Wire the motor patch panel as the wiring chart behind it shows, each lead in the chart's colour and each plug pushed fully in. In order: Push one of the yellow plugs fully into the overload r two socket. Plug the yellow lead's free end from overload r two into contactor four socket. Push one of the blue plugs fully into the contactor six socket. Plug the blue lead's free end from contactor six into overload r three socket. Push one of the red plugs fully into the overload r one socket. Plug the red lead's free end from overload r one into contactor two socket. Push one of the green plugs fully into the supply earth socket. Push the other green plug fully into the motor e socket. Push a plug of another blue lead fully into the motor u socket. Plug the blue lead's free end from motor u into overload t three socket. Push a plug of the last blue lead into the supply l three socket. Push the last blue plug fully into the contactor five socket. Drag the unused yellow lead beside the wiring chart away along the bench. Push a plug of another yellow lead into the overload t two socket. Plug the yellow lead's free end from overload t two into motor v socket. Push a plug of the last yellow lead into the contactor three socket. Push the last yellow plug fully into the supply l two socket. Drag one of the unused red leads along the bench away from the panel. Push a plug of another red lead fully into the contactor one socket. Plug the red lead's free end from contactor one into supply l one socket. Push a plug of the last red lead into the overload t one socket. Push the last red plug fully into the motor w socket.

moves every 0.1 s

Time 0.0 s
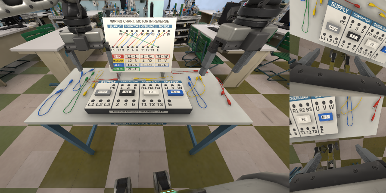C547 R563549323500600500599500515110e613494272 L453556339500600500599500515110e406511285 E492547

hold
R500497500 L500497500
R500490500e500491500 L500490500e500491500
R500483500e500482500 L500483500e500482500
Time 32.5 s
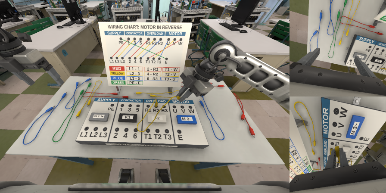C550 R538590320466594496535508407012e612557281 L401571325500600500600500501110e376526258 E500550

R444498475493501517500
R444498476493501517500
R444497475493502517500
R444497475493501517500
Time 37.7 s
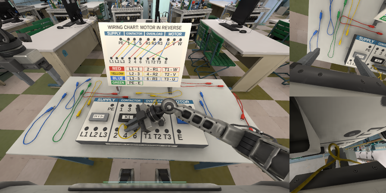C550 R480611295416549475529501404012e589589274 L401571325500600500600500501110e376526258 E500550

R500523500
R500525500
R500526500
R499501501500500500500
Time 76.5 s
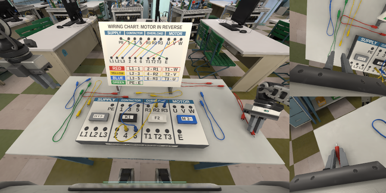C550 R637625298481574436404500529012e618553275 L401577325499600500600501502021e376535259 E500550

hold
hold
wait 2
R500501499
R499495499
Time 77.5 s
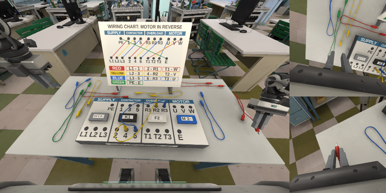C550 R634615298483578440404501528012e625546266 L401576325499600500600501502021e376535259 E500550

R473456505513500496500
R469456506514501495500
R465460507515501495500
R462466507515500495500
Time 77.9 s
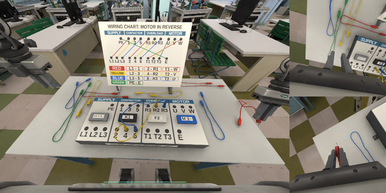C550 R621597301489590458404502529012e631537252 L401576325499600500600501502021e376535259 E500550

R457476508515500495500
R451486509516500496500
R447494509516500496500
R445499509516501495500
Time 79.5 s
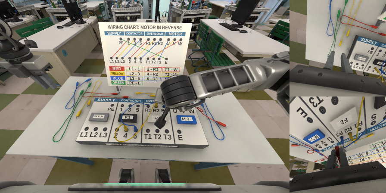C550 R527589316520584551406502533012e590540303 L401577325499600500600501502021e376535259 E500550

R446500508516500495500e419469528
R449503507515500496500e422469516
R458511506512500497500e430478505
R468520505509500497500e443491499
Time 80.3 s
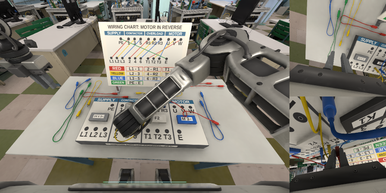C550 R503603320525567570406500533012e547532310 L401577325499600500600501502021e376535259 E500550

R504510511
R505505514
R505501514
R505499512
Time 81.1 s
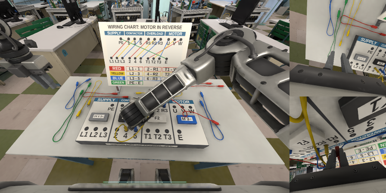C550 R506606328525567570406500533012e551532311 L401577325499600500600501502021e376535259 E500550

R500499500
hold
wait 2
R500501500
R500502500499500500500
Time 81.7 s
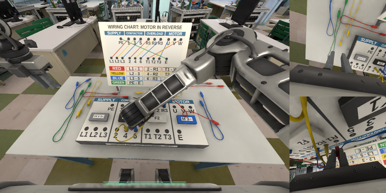C550 R506606328525567570406500533012e551532311 L401577325499600500600501502021e376535259 E500550

R500503500
R500504501499500501500
R500505500
R500506500
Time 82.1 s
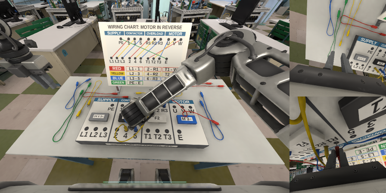C550 R506607328524568569406500533012e552533311 L401577325499600500600501502021e376535259 E500550

R500506500
R501507500
R501508500
R501509500
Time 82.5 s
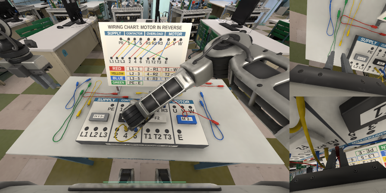C550 R506609328524568570406499533012e551534311 L401577325499600500600501502021e376535259 E500550

R501509500
R501511500
R501513500
R501515500
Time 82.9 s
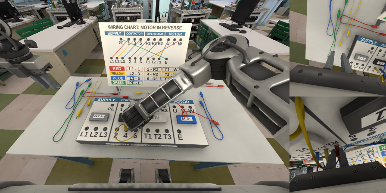C550 R506610328524566571406499533012e550535311 L401577325499600500600501502021e376535259 E500550

R501516500497500500500
R501516501
R501517501
R501519501e500505500
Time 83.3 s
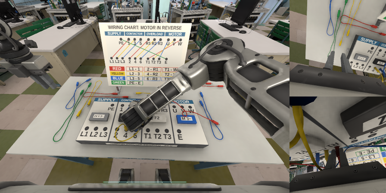C550 R506611329525565572406500534013e549537311 L401577325499600500600501502021e376535260 E500550

R501522500 Le500498501
R500501502499500500500e502502500
Re503502500
hold
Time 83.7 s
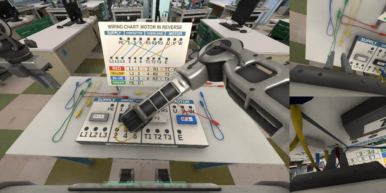C550 R506611328526565572406500534013e549537310 L401577325499600500600501502021e376535259 E500550

hold
hold
hold
R500498501
R500497501 L500501500
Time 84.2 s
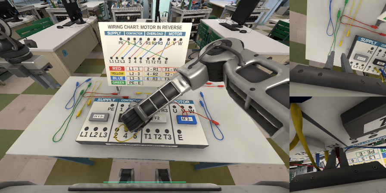C550 R506611328526565571406500534012e549537310 L401577325499600500600501502021e376535259 E500550

hold
hold
hold
R500500500500500500500
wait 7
R500500500500500500510
R500500500500500500509
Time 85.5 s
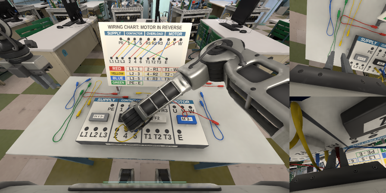C550 R506611328525566571406500534012e549537310 L401577325499600500600501502021e376535259 E500550

hold
hold
hold
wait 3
R499497499
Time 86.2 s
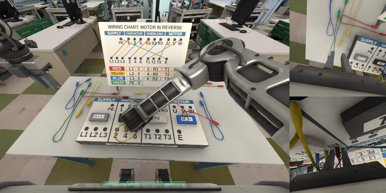C550 R506611328525566571406500534021e549537310 L401577325499600500600501502021e376535259 E500550

R498492497501500500500
R498487493500500499500
R500482490499499498500
R504475488496497495500
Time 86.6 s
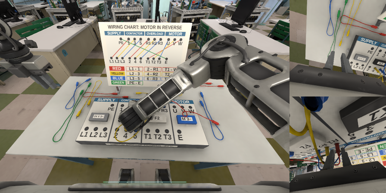C550 R505606325526566571406501533021e549534310 L401577325499600500600501502021e376535259 E500550

R511470487492495492500
R520469489487492489500
R530471490484490486500
R540477492481487485500
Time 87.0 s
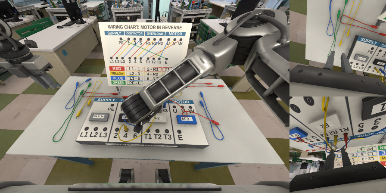C550 R514593321529573562404521520021e558523310 L401577325499600500600501502021e376535259 E500550

R547484493478485484500
R552492493477484485500e554478485
R555497492477483486500e555483480
R557500492477483487500e557490476
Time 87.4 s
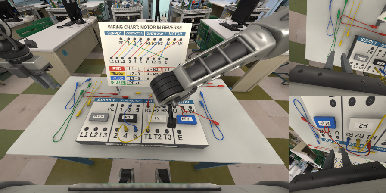C550 R535589318533583544410543488021e582513304 L401577325499600500600501502021e376535259 E500550

R558501492476482488500e555494471
R558501492476481490500e554496465
R557501491476481492500e550500462
R557501491476481493500e546503460
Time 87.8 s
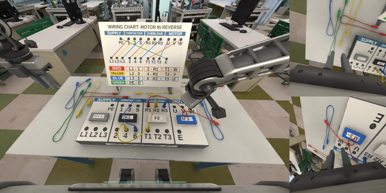C550 R560589314537590524426544450021e605512290 L401577325499600500600501502021e376535259 E500550

R556502492476480494500e541512461
R554507493475480496500e535520464
R550513493475480497500e526523471
R543521493477481499500e518524479
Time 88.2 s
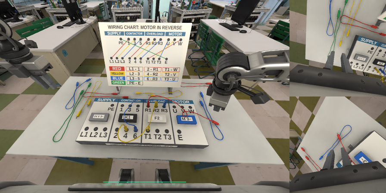C550 R580592312539592504444527422021e620519275 L401577325499600500600501502021e376535259 E500550

R536526494480483500500
R526529496485487500500e505517495
R517529497489491500500e502515500
R509523499494494501500
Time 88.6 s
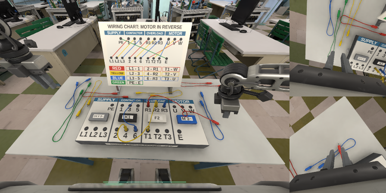C550 R595604309540591487464503407021e623526272 L401577325499600500600501502021e376535259 E500550

R504516500497497500500
R500510500499499500500
R500505500
hold
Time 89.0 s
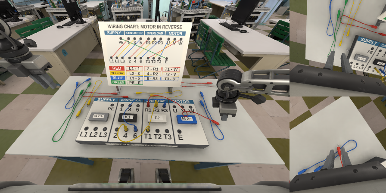C550 R596608309540591486466500406021e622528273 L401576325499600500600501502021e376534259 E500550

R500500500
hold
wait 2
R500505500
R500512500
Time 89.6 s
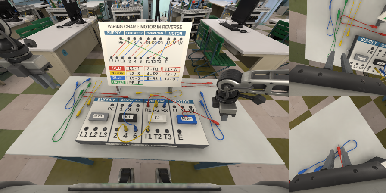C550 R596609309540591486466500406021e622528274 L401576325499600500600501502021e376535259 E500550

R500522500e499514505
R500529500
R500529500
R500523501
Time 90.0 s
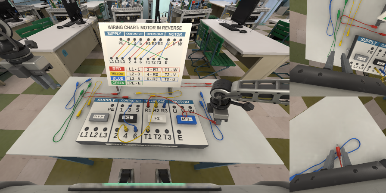C550 R596621309540591485466500406021e621535276 L401577325499600500600501502021e376535259 E500550

R500514500
R500508500
hold
hold
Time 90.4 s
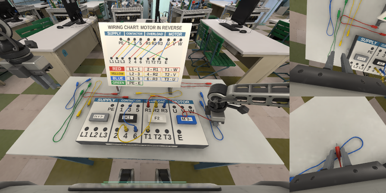C550 R596625309540591486466500406021e620536278 L401577325499600500600501502021e376535259 E500550

R500500500500500500479
hold
hold
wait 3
R500496500
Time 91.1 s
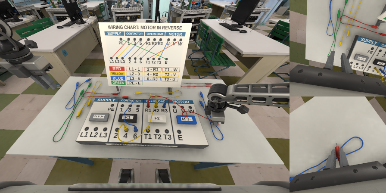C550 R596625309540591486466500406012e620536278 L401577325499600500600501502021e376535259 E500550

R500492500
R497484500499499501500
R493477499497497502500
R487468499495495504500
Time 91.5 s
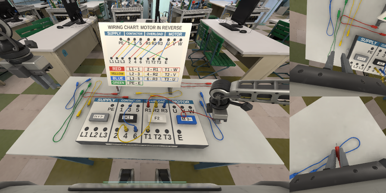C550 R595619309539591485468498405012e621534276 L401577325499600500600501502021e376535259 E500550

R481461498492492506500
R474456497489489508500
R468456497487486510500e494482509
R462461497487485511500e488483516
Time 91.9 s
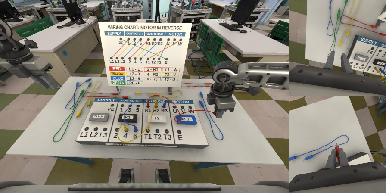C550 R584601308531592477485481403012e620528277 L401577325499600500600501502021e376535259 E500550

R458468497487485512500e484486520
R453478496487485513500
R448486496488485514500
R444494496489485514500
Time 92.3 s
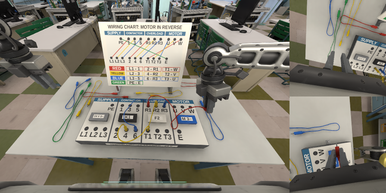C550 R564590306521592466512463408012e612524287 L401577325499600500600501502021e376535259 E500550

R442498496490485515500
R441500496490486516500
R441500497491486516500e466508526
R441500497492486516500e464508524
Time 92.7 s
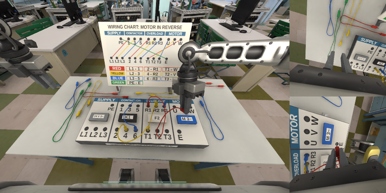C550 R539590304509589455540456420012e598527299 L401577325499600500600501502021e376535259 E500550

R440499497493486517500
R440499496493486518500
R441499496493486518500
R441500496494486518500
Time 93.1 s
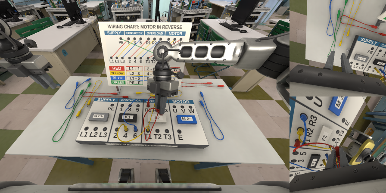C550 R514589303498584446566461436012e582533307 L401577325499600500600501502021e376535259 E500550

R441500497495487519500
R441499497496488519500e458515508
R442499497496488519500e457514505
R445503497497488519500
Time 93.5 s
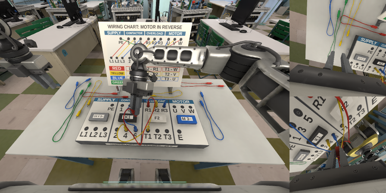C550 R491589301488579440584475451012e563540310 L401577325499600500600501502021e376534259 E500550

R450509497497490518500
R461517498498492515500
R472523499499494512500
R484527499500497507500
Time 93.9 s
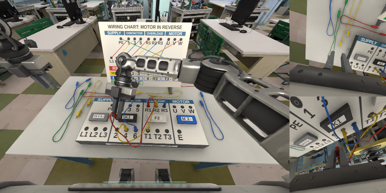C550 R471595300478571433594497466012e549549309 L401577325499600500600501502021e376535259 E500550

R492528498501499503500
R498523495501500501500
R500516493
R501509492500500500500
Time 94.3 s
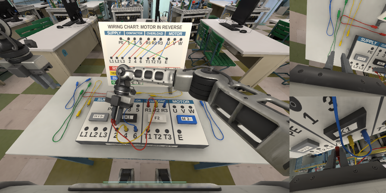C550 R469604298477571434594500467012e548554307 L401577325499600500600501502021e376535259 E500550

R502504492
R501501493
R501500495
hold
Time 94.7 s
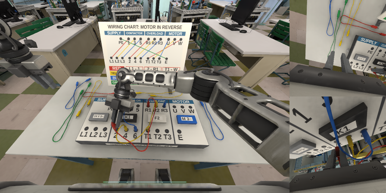C550 R469606295477571434594500467012e549555307 L401577325499600500600501502021e376535259 E500550

hold
hold
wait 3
R500501500502500500500
R500503500
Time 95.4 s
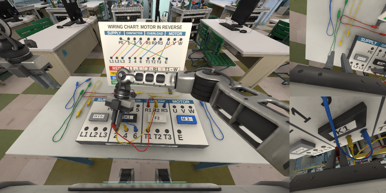C550 R469606295477572434594500467012e549555307 L401577325499600500600501502021e376535259 E500550

R500504500
R500504500
R500503500501500500500
R500503500
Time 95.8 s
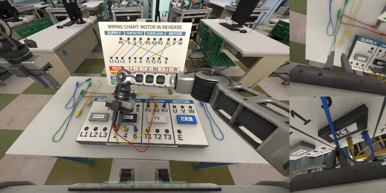C550 R470607295477573435594500467012e549556307 L401577325499600500600501502021e376535259 E500550

R500504500
R500504500
R500505500
R500505500
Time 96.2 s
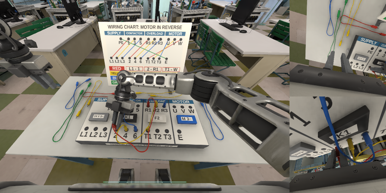C550 R469608295477572435594500467012e549556307 L401577325499600500600501502021e376535259 E500550

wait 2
R500505500
R500507500
R500508500
R500508500
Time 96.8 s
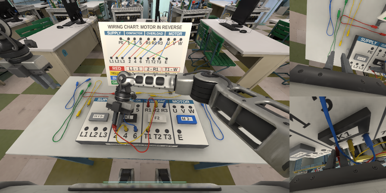C550 R469609295477572435594500467012e549557307 L401577325499600500600501502021e376535259 E500550

R500509500
R500511500
R500512500
R500514500
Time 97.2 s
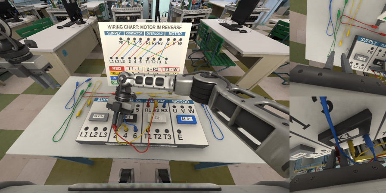C550 R469610295476572434594501467012e548557307 L401577325499600500600501502021e376535259 E500550

R500515500
R500515500
R500515500
R500517500
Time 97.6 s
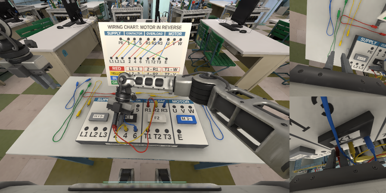C550 R469611295477571434594501467012e548558306 L401577325499600500600501502021e376535259 E500550

R500519500
R500521500
R500523500
R500525500
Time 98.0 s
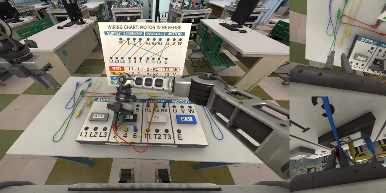C550 R469611295476570433595501467013e547559306 L401577325499600500600501502021e376535259 E500550

R500526500
R500524500
R499501501500500500500 L499501501
hold
